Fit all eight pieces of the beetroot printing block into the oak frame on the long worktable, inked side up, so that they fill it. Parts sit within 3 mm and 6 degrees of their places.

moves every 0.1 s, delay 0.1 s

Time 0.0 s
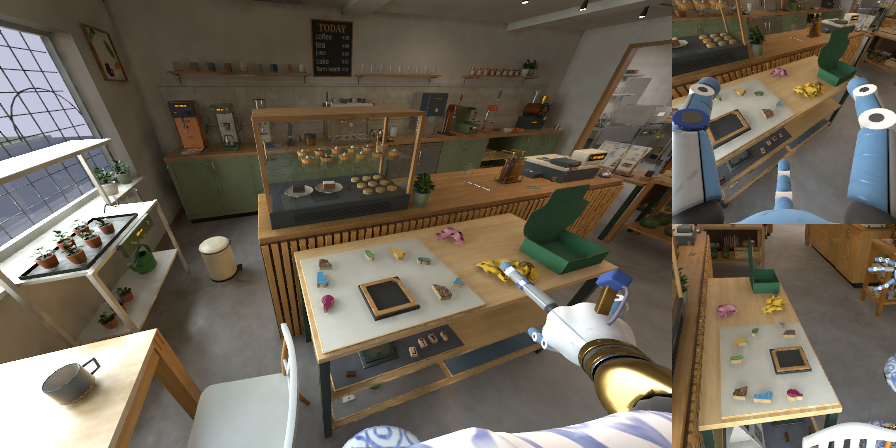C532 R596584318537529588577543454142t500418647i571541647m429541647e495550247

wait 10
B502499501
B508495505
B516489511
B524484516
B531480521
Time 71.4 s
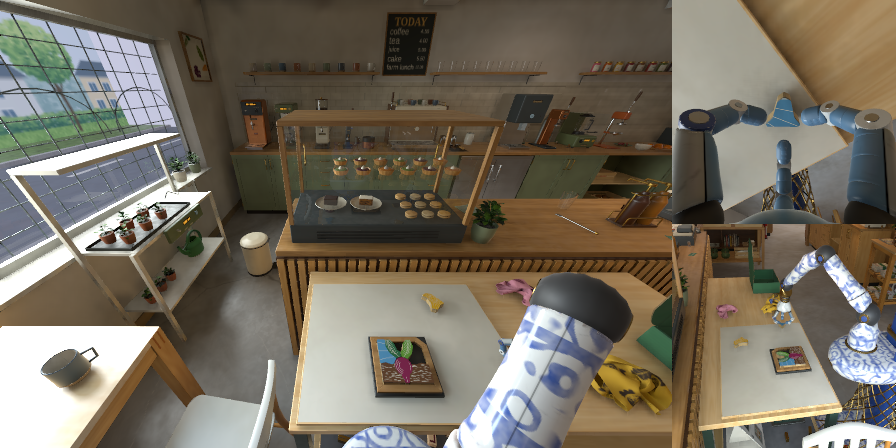C532 R636686335505600504535502406042t500471633i525514633m475514633e584569301

R500506500t500507500i496498500m504497500
R500504500i496498500m504497500
R500502500i496498500m504497500
Rt500499499i499499499m502499499
Rt500502498i495497497m505498497
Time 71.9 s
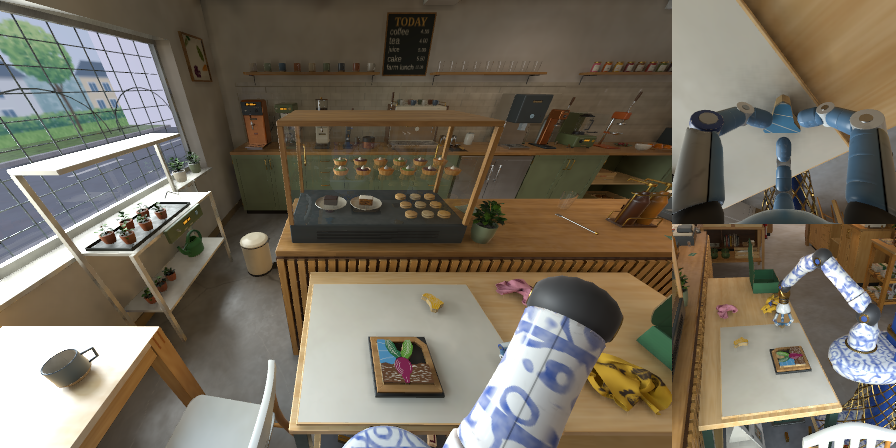C532 R636689335500600500534500406031t500478633i521512633m479511633e586571302

Rt500503500i496498500m504498500
hold
Rt500503501i498499502m503498502
Rt500498500i501501500m504498500
Rm504497500
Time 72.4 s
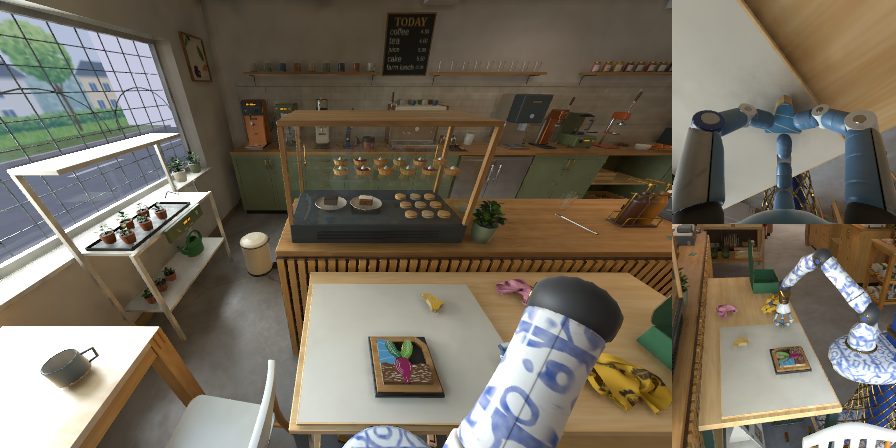C532 R636689335500600500534500406023t500480632i517510632m484509632e586571302

Rm505497500
Ri501500500
Rt500502500i499499500m502499499
Rt500505499i495497498m504498497
Rt500505498i494496497m504498496
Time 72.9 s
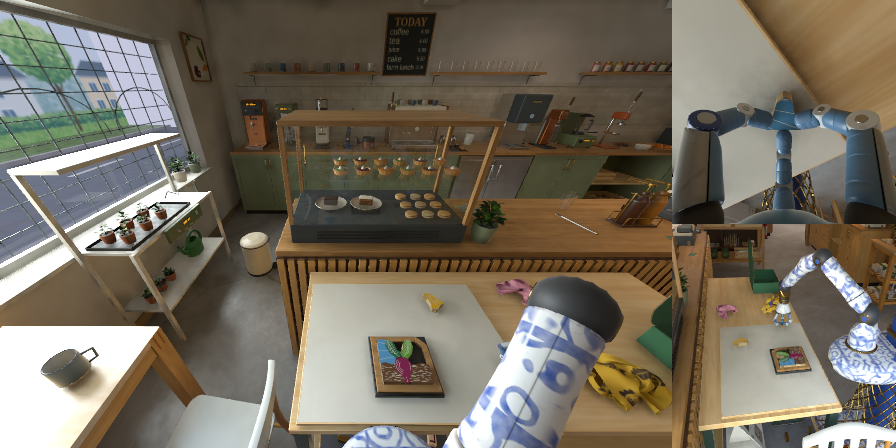C532 R636689335500600500534500406021t500478632i518511632m490506633e585571302

Rt500506497i493496496m505497496
Ri493495496
Rt500507497i492494496m506496495
Ri491494495m507496495
Rt500508496m508495494
Ri490493493
R500499500t500509495i489493493m509495493
R499489500500496500500
R497478501501492499500
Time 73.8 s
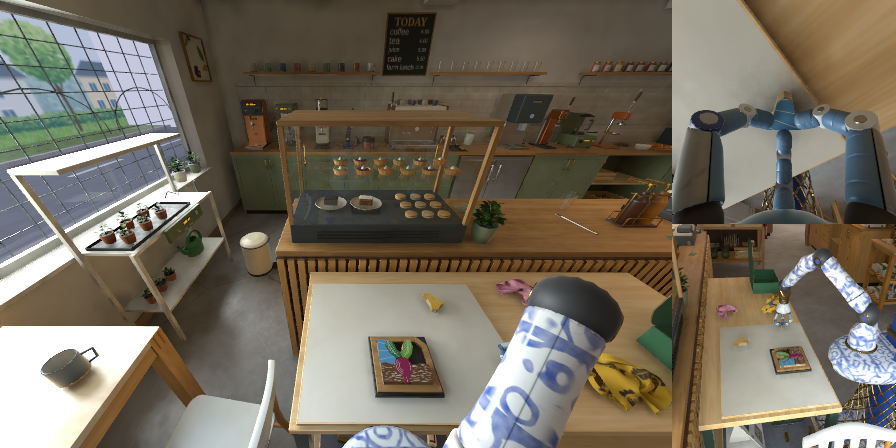C532 R636689335500600500534500406020t500479633i518511633m490506632e585571302

R492477501505486493500
R487483502508482487500t500507496i491493494m507496495
R483486503509480484500m508496494
R480489504509478484500m507496495
R479492504505476487500t500508495m508496494
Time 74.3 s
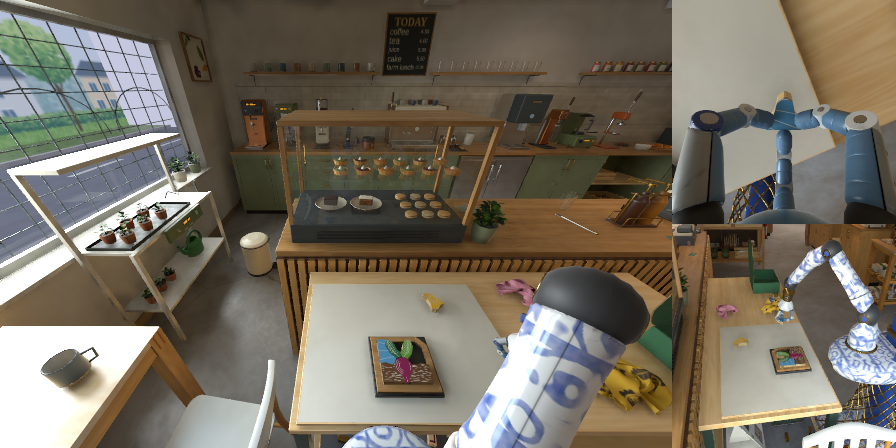C532 R633680336513599510555501417020t500480633i518511633m490506632e576559295

R478493505500474490500i489492493m509495494
R477494507497474493500t500509494i488492492m510494493
R477495507495473495500t500510494i487491491m510494492
R477497506494472495500
R478499506494473495500
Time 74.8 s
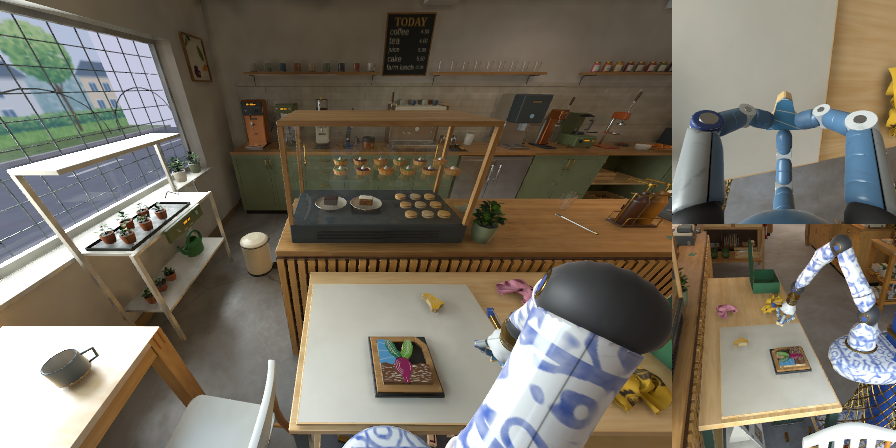C532 R621676339524594523587490452020t500480633i518511633m490506632e569552289

R478500506494473495500
R478500506494472495500
R478499506494472494500
R478500506495472494500
R479500506495472495500
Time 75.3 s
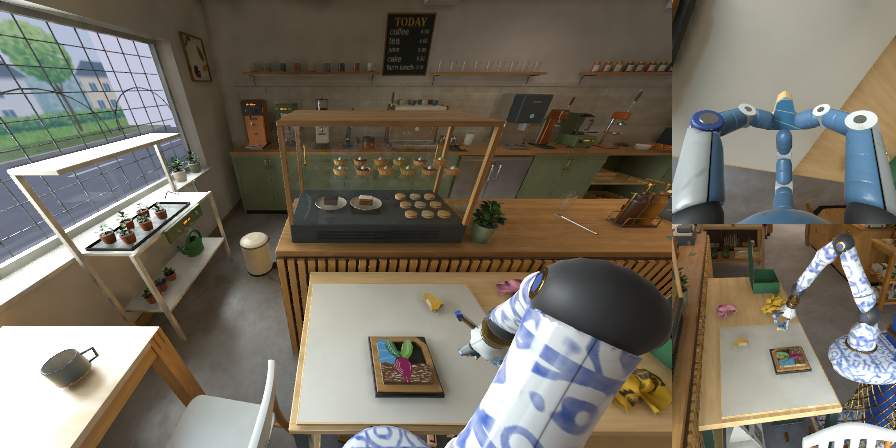C532 R607675343521595525597476510020t500480633i518511633m490506632e566550288

R480500506495473495500e500498497
R480500506495473494500e499498498
R479500506495472494500
R479500506496472494500
R479500506496473494500t500510493m510495493
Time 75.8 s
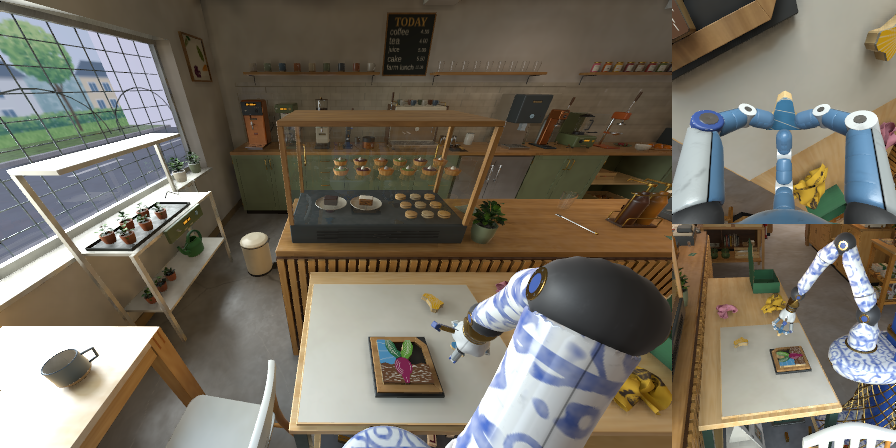C532 R596675346518595526574469560020t500480633i518511633m490506632e564549287

R479500505496473494500
R479500505496473494500
R479500506496473494500
R478500506496472494500
R478500506497472494500
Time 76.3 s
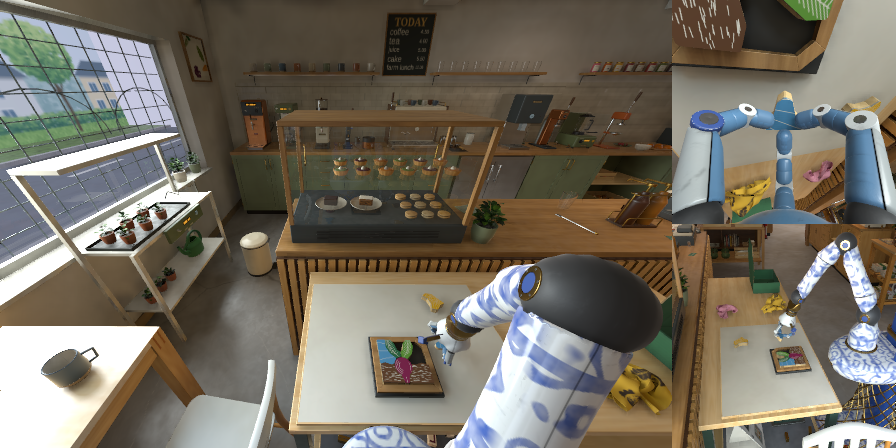C532 R584675349515595528530469590020t500480633i518511633m490506632e562548287

R479500506497473494500
R478500506497472494500
R477500506497472494500
R477500506498473493500
R477500507498472494500
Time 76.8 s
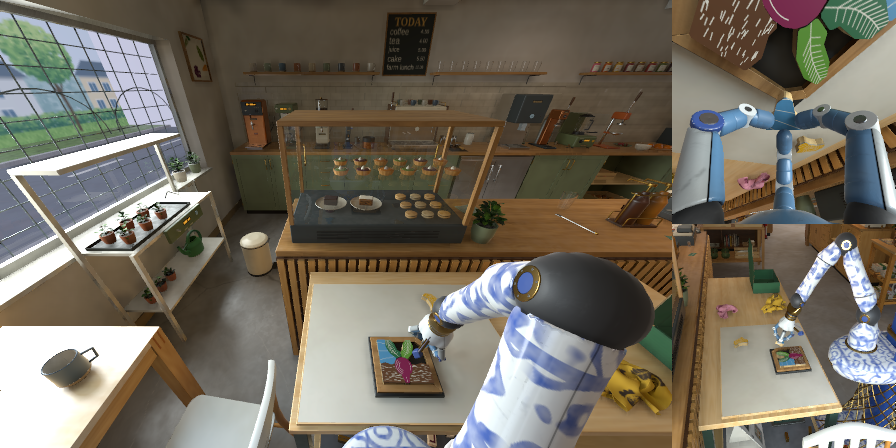C532 R572675353511595529476474593020t500480633i518511633m490506632e561548288

R477500507494473495500
R478500507490474497500e522510506
R478501508486476499500e530517511
R481502507484479501500
R482503506485481502500
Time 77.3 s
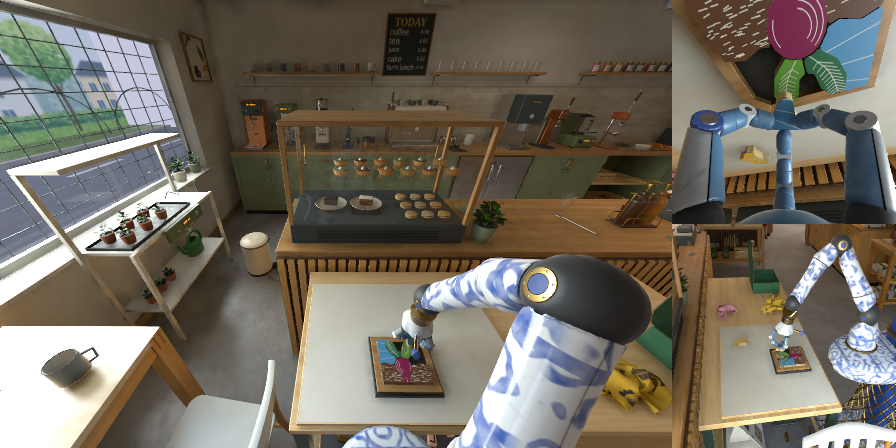C532 R560675356505597522434487574020t500480633i518512633m490506632e568552292

R484504506487483502500
R488508504492487502500
R493511502496492501500m509495494
R497508501499496500500
hold
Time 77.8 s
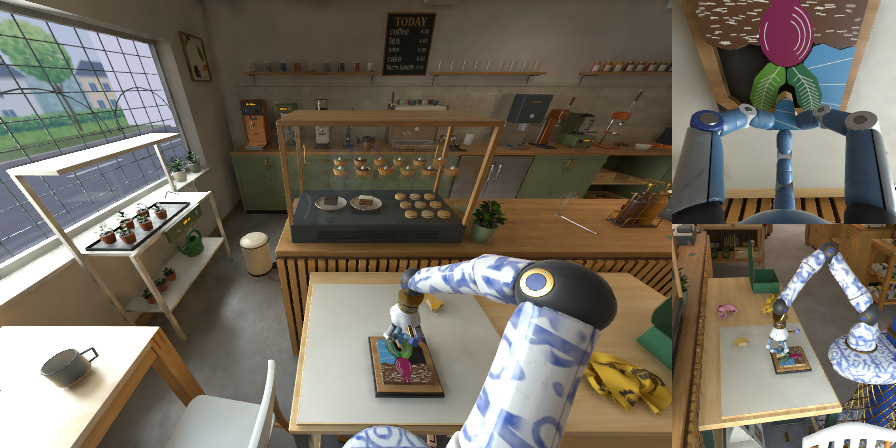C532 R552679358499600500414499551020t500480633i517512633m490507632e575562301

R500500500
hold
hold
R500501499
R500501498499499501500
R500502498
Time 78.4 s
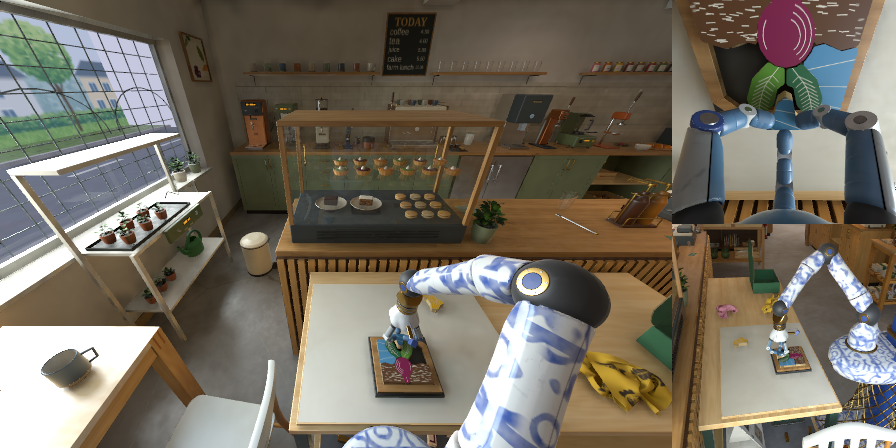C532 R551680358499600500413499550020t500480633i518512633m490507633e575563302

R500504499
R500505499
R500504499
R500504498
R500504498
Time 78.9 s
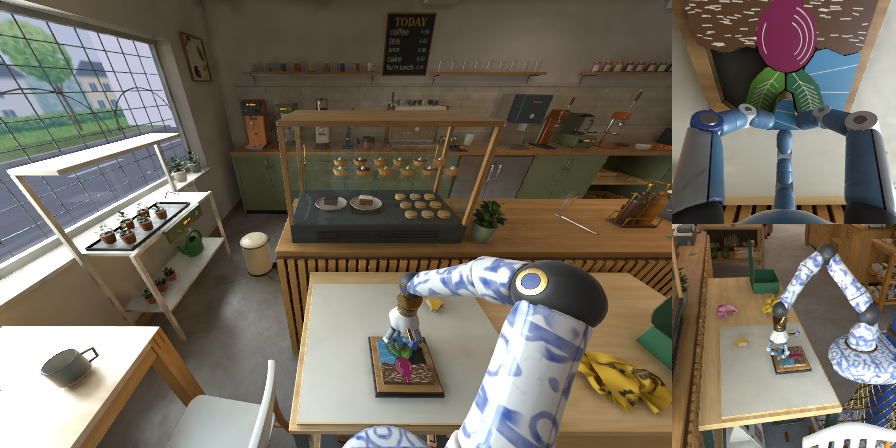C532 R551682357498600499413499549020t500480633i518512633m490507633e576564302

R500504499i487490490m509495494
R500504500
R500504500
R500504500
hold
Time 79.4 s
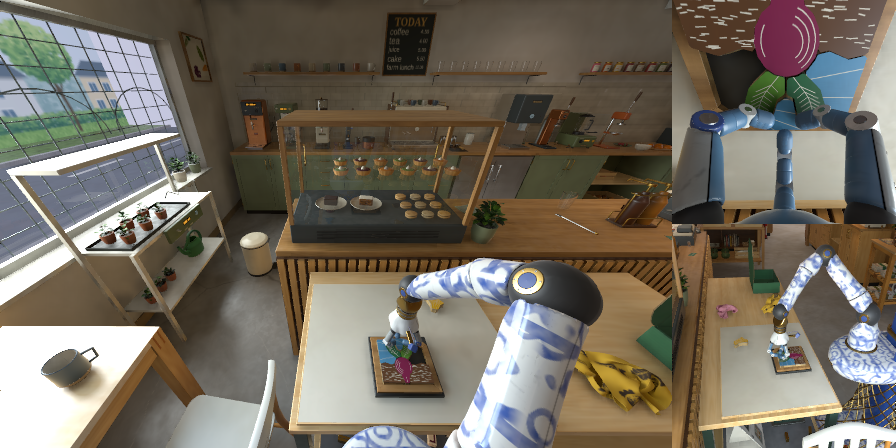C532 R551684357498600499413499549020t500480633i518512633m490507633e576565304

R500501500
hold
hold
Rt500508495i490492493m507496496
Rt500503499i497497498m502499499
Rt500499500i501500500m499500500
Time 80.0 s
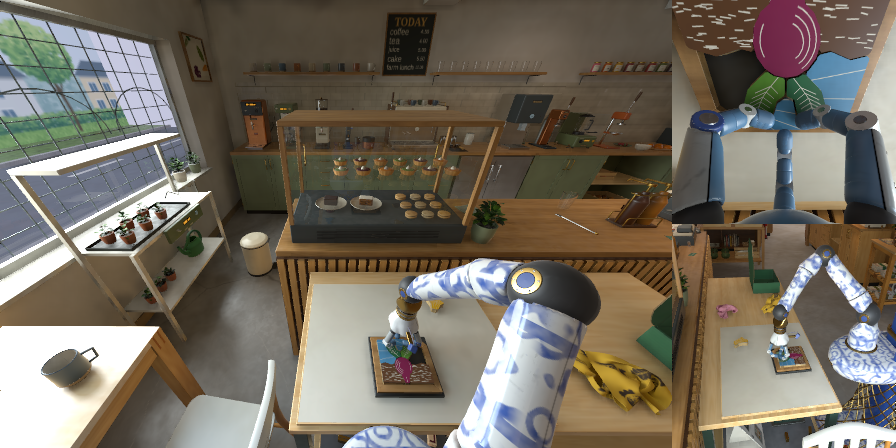C532 R551685357498600499413499549020t500480633i518512633m490507633e576565304

Rt500498500i501501500m499501500
Rt500497500i502501500m498501500
Rt500498500i502501500m495503500
Rt500501500i501499500m493504500
Ri499498500
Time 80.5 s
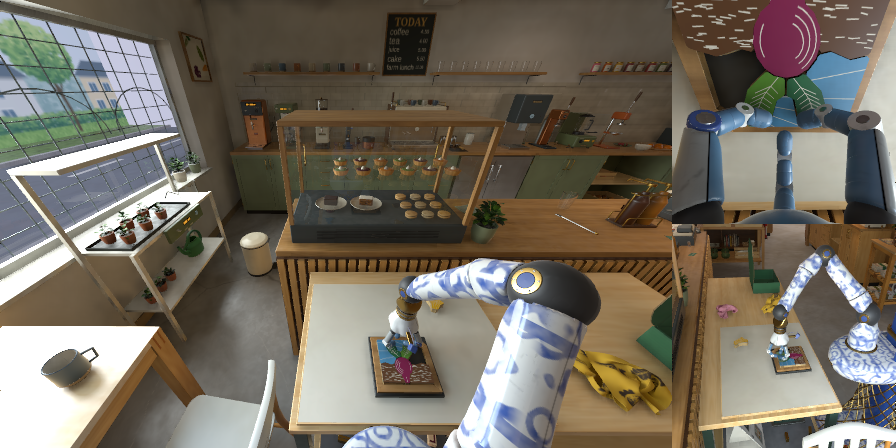C532 R551685357498600499413499549024t500477633i519513633m488508633e576565304

R501498501t500500499i500499500m495502500
R506488505502502500500t500493500i505502500m492504500
R513479512505505499500t500488502i510506502m488506502
R525480521512507496500t500487507i514508508m486508508
R534486530519509494500t500490507
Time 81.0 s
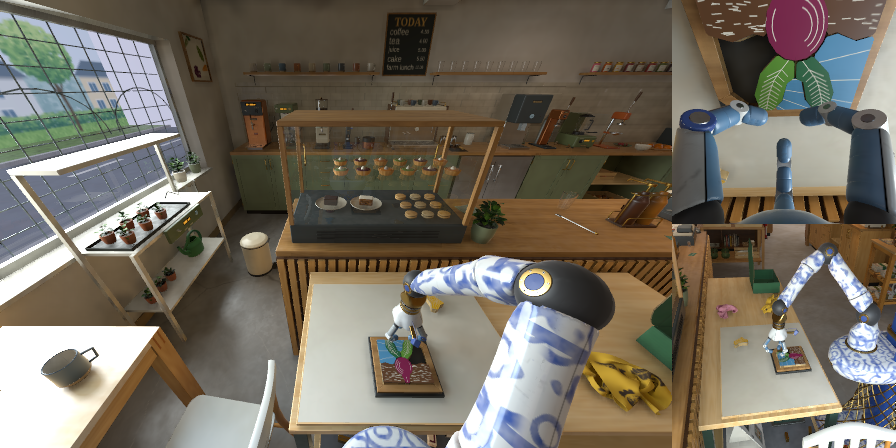C532 R556679361500600505416497553043t500470634i525515634m475515634e576563301

R539492535519510494500e495494495
R540497537516511496500t500496502
R542500538510511498500t500499501
R542499538504511500500t500499501
R543500538501511501500t500501500
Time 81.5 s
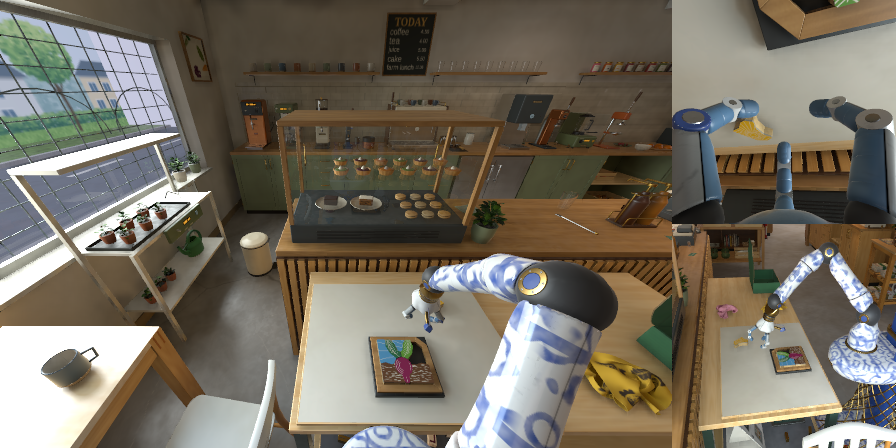C532 R578676381511595529427488567061t500461641i534520641m467519641e576562300

R542501538500511502500t500501499
R537502534501509502500t500499500
R531504528501507501500t500499500
R523507520501505500500
R515510515501504500500
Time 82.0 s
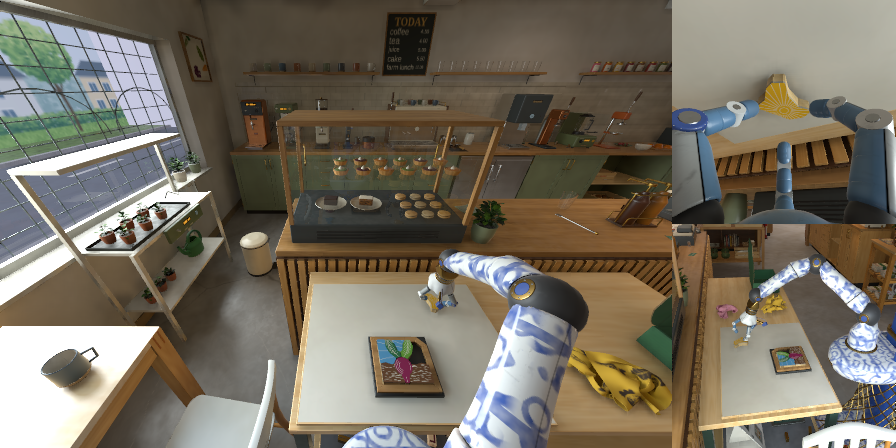C532 R597677399511596527440485578062t500461641i534520641m467519641e585578309

R507507508
hold
hold
R500500500
R500501500499500500500
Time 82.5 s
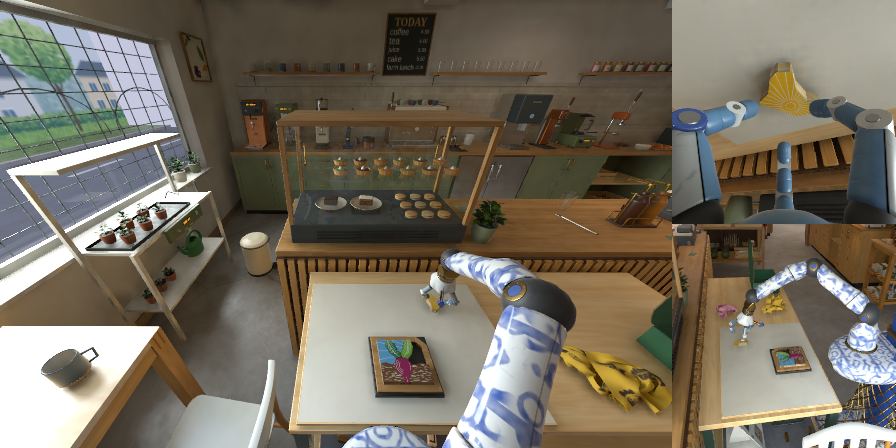C532 R600680402512595527442485580062t500461641i534520641m467519641e586582312

R501503500495500502500
R501506501490500504500
R500507501488500505500
R499507501488501506500
R500507500488501506500
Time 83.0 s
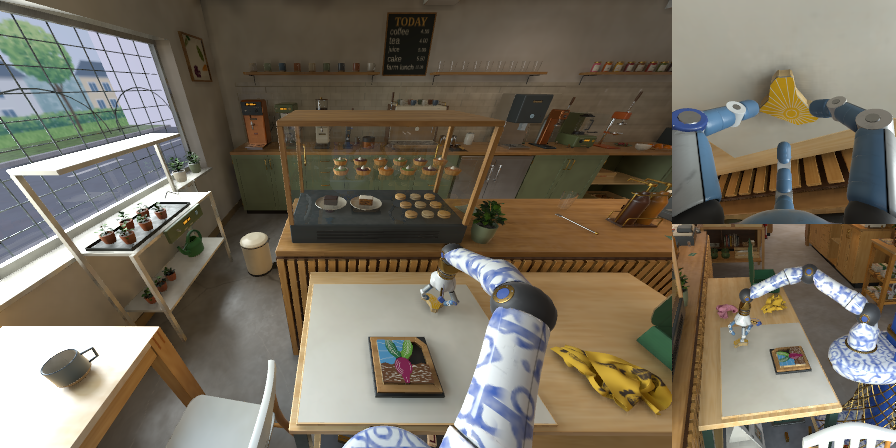C532 R600682401506599513442493581062t500461641i534520641m467519641e586590317

R500509500489500505500t500502498i498498497m502499497
R500513500493500502500t500502499i497498499m502499499
R500515500t500506498i493496498m506496498
R500512500500500500500t500502497i497498495m503498495
R500506500t500502495i498499494m502499494
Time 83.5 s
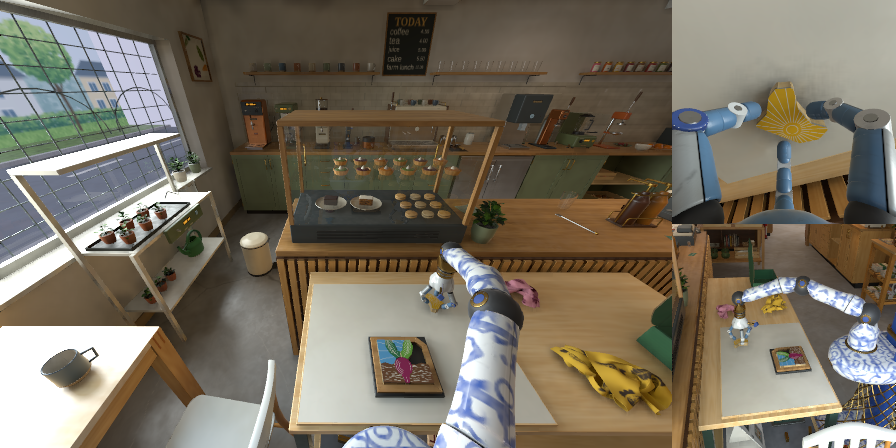C532 R600688401500600500443500582055t500464639i531518639m469518639e583603325

R500502500t500501496i499500495m501500495
Rt500502496
Rt500502498i501500500m499500500
Rt500501502i496498498m504497498
Rt500499502i499499500m502499500
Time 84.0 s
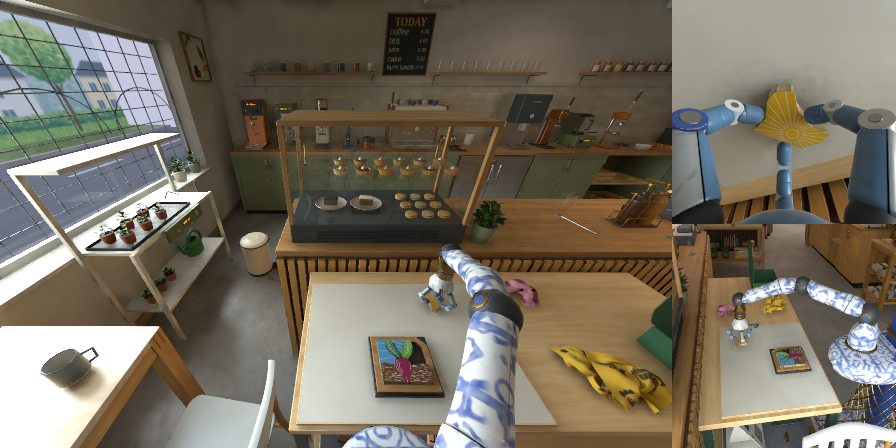C532 R600690401500600500443500582048t500468633i528516633m472516633e583604325

Rt500504499i496498500m504498500
Ri496498500m500501500
Rt500504498i498499500
Rt500503499i500500499m500500499
Rt500504499i497498499m504498499
Rt500507497i492495496m508495496
Rt500510496i487492494m513493494
Rt500510495i486492493m513493493
hold
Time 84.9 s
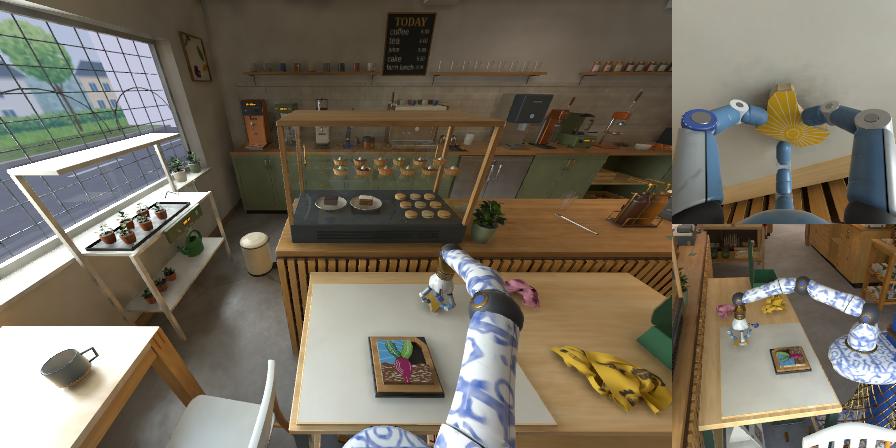C532 R600690401500600500443500582042t500472633i525515633m474514633e583604325

hold
R498484497500502500500t500510495m514494493
R496470493502504499500e506472487
R491471483507507497500
R485478474512509496500t500509496i488492493m513496494
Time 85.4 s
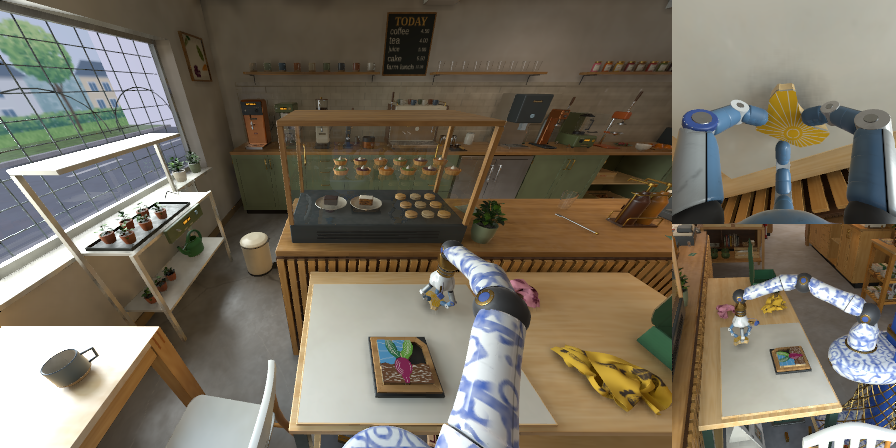C532 R599683400501600502445499584041t500472633i525515633m474514633e585598322

R481482467514510496500t500508496i489492494m512497495
R476487460517513496500i487492493m513496494
R471493452518515498500t500509495i486491491m514496493
R468496446510517503500
R468499447498517508500i486491492
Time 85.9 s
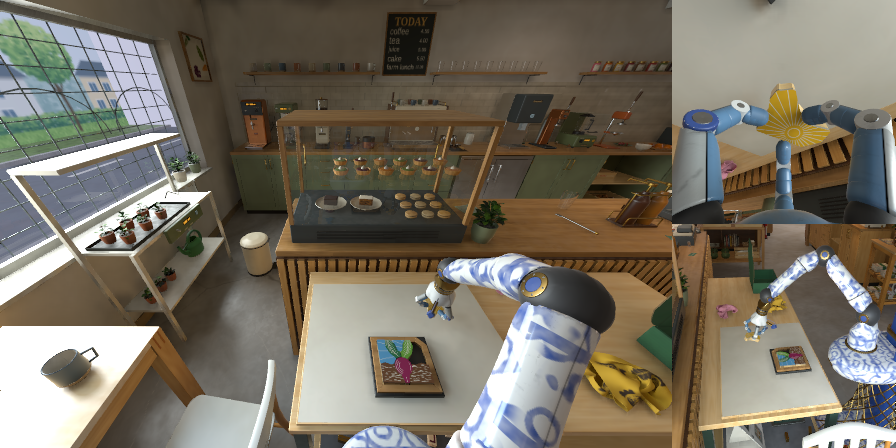C532 R590675384512596526462480590041t500473633i526515634m475514632e578563300

R470501450488518511500
R471502452481517512500
R474503457481514510500e505499495
R477505464485511507500
R484510475491507504500
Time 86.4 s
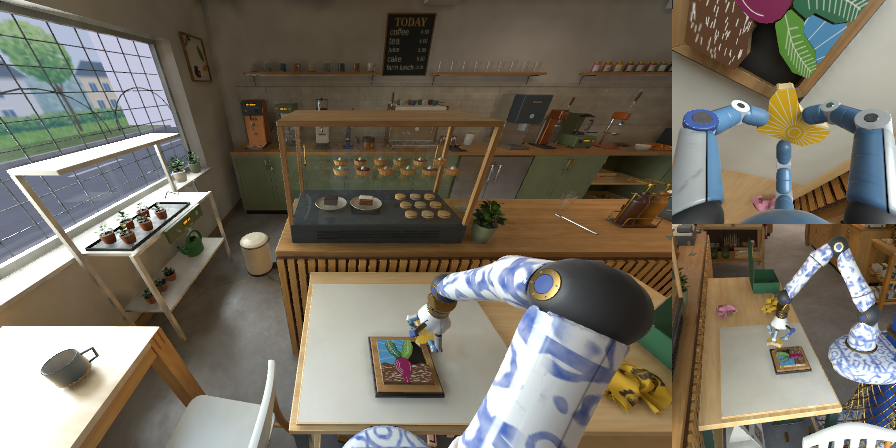C532 R572675354504600508498492600041t500473633i526515634m475514632e571554292

R490514485495504503500
R495510493497502502500t500507496i487493492m512498495
Rt500506497i489494493m510499496
hold
Ri487493493
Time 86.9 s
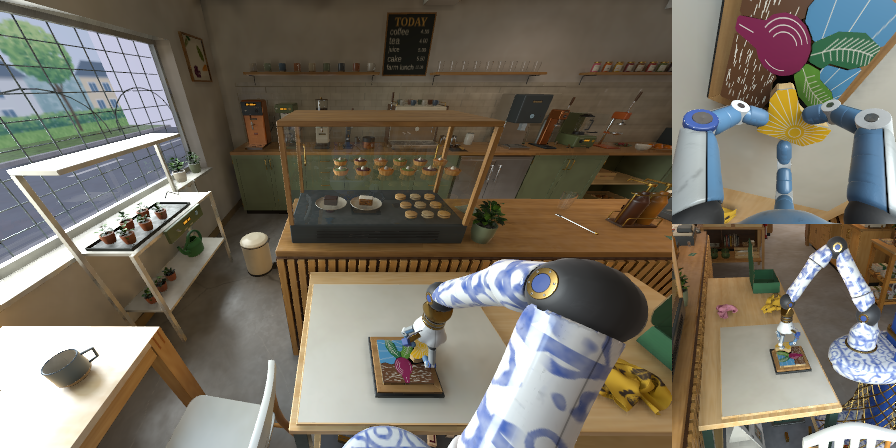C532 R567680346500600499506501600041t500473633i526515634m475514632e571555293

hold
R500501500502501502500
R501503499504501504500
R501504499503501503500
R500504500
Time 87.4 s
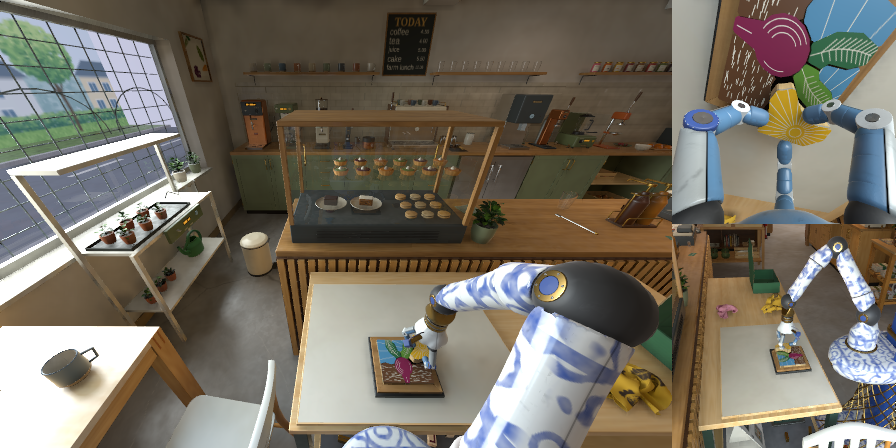C532 R567680346497600502507498600041t500474633i527515634m476515632e573555292

R499504500
R499503499
R498503499
R496503498
R497504498t500505498i486493492
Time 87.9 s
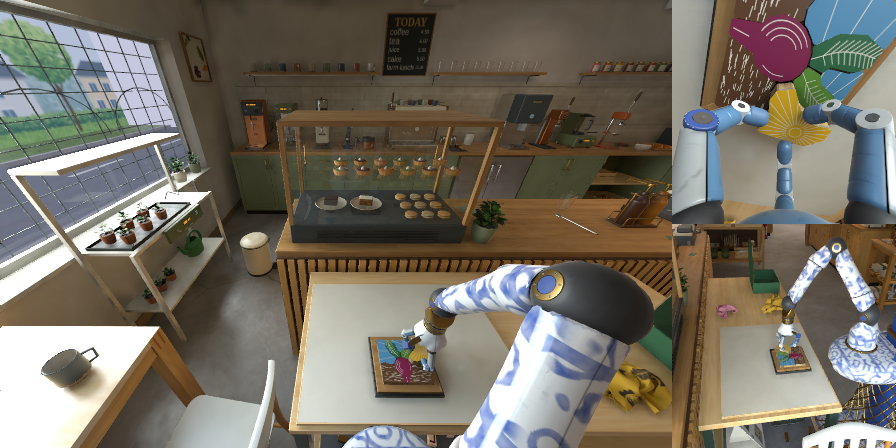C532 R567682346496600503508498600041t500474633i527515634m476515632e573556293

R498504499
R499504500
R500503500
hold
hold
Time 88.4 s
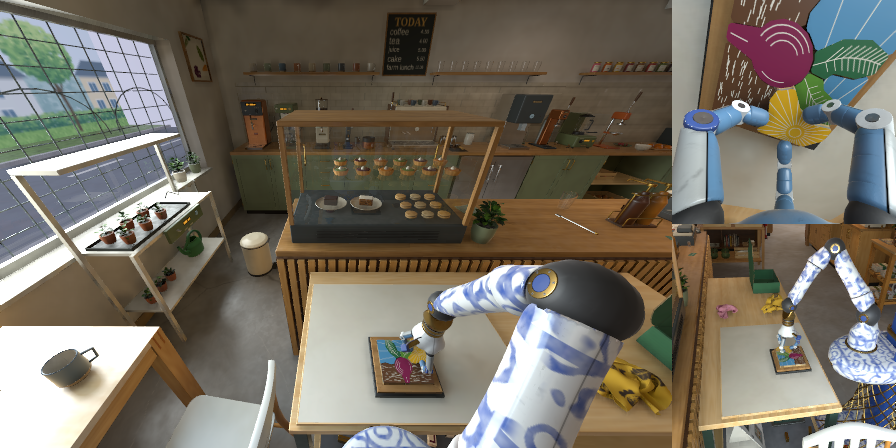C532 R566685345496600503508498600041t500474633i527515633m476515632e573557295

R500500500
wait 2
Rt500502499i492497496m505499498
Rt500501500i499500500m501500500
Rt500499500i501500500m499501500
Rt500498500i502501500m498501500
Rt500497500i503501500m498501500
Rt500496500i501501500m498501500
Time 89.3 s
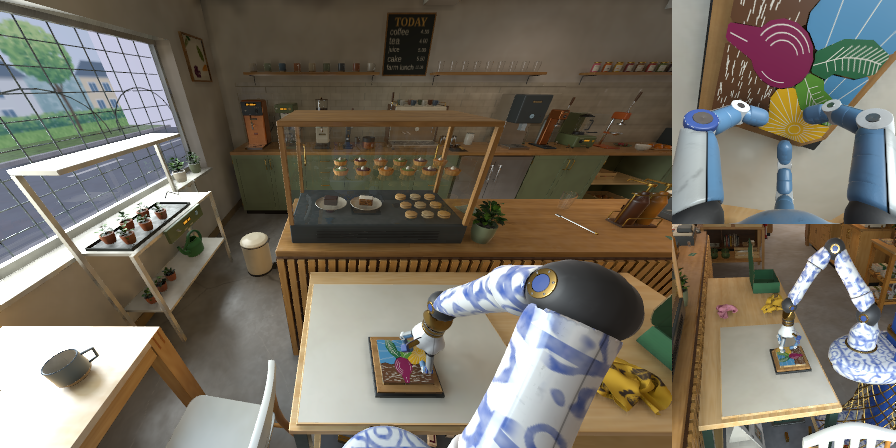C532 R566685345496600503508498600043t500473633i527515634m475515633e573557295

Ri500500499
Ri499500499m499500500
R500494500t500497502i502502503m496502504
R500481499501500499500t500494507i507505510m492504510
R498466498505500497500t500486513i508505511m491505511
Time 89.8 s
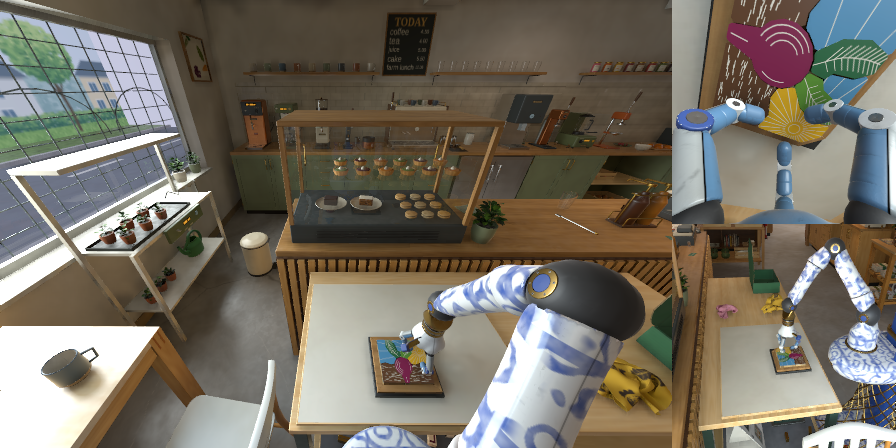C532 R566684345496600503508498600048t500468633i528516634m472516634e573556294

R495455496511500494500t500482510i514508509m486508509
R491451493512500493500t500486506i511506505m489506505
R486453489
R481463486500500500500t500497500
R476480483496500503500
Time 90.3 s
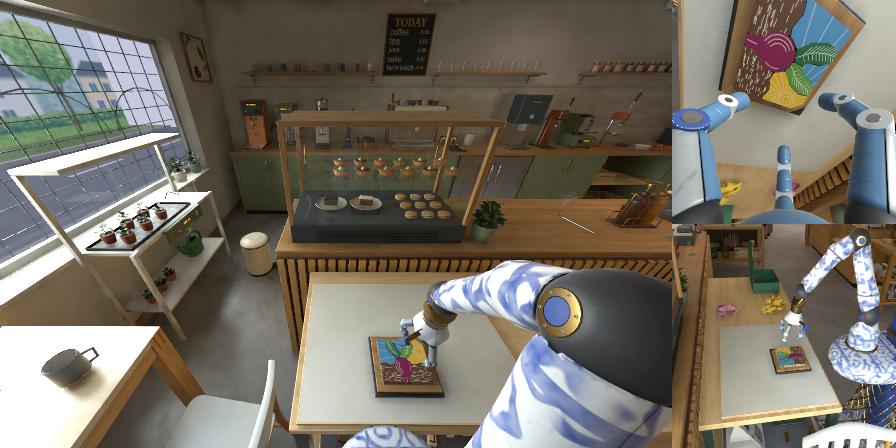C532 R562661343505598517507482598087t500449647i544526647m456526646e553542274

R475492483495500503500t500499500
R479498485496500502500
R485500489
R492500495
hold
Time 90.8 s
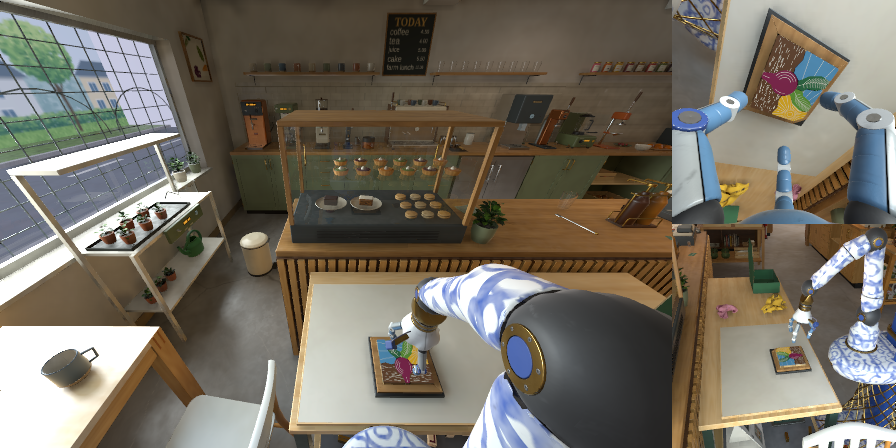C532 R551655334503599512508488599089t500447647i545526647m455526647e539539267

hold
hold
hold
hold
hold
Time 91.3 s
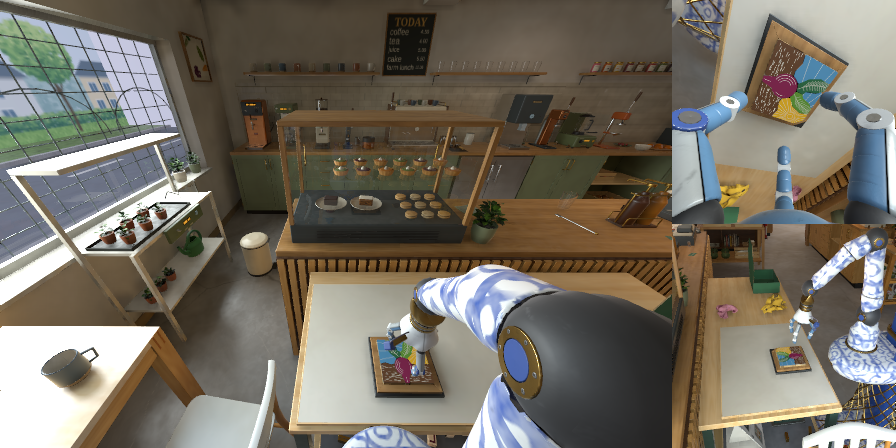C532 R550655334503599512508488599089t500447647i545526647m455526647e539539266

hold
hold
hold
hold
hold
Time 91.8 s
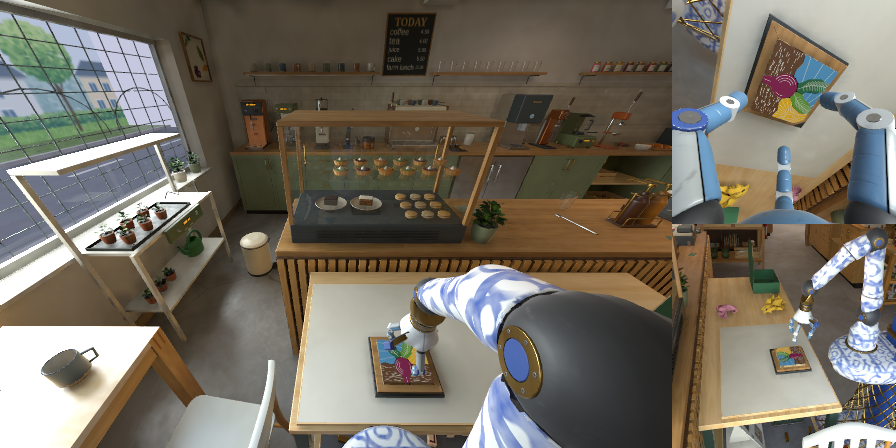C532 R550655334503599512508488599089t500447647i545526647m455526647e539539266

done
